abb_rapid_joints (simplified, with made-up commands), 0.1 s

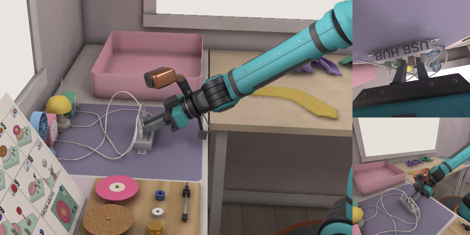R joints 50 -10 140 105 26 -122, 493 -373 46, 81 -32 -49, 37 93 1, 25. Base. Camera 811 813 727, -28 -84 -47, -95 31 2
MoveAbsJ [50.3,-10.0,139.9,105.3,26.0,-121.6], v10, fine, tool0;
g_MoveTo 24.7;
Set_base [0.0,0.0,0.0];

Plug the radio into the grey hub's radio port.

MoveAbsJ [50.9,-11.3,140.4,103.1,26.3,-119.7], v100, fine, tool0;
